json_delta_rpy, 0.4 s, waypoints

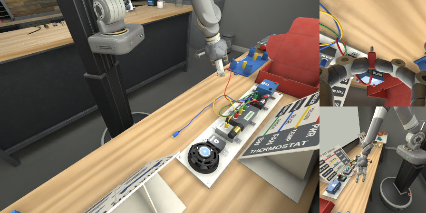R 629 20 956, 40 9 -91, -9 99 6, 7, tips 0 -18 157, 30 95 176, 0 13 160, -30 101 174. Base. Camera 544 -732 1356, -25 70 -67, 95 29 -5

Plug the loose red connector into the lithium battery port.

{"arm": {"position": {"x": 28.1, "y": 21.4, "z": 9.7}, "rotation": {"roll": -0.1, "pitch": -5.8, "yaw": 0.0}, "grip": 0.00, "thumb": {"thumb_x": 0.0, "thumb_y": 7.8, "thumb_z": -4.0}, "index": {"index_x": 0.0, "index_y": 0.1, "index_z": -0.1}, "middle": {"middle_x": 0.0, "middle_y": -13.7, "middle_z": -7.2}, "ring": {"ring_x": 0.0, "ring_y": -0.8, "ring_z": 0.4}}, "base": {"forward": 0.2, "left": 0.0, "turn_left": 0.0}}
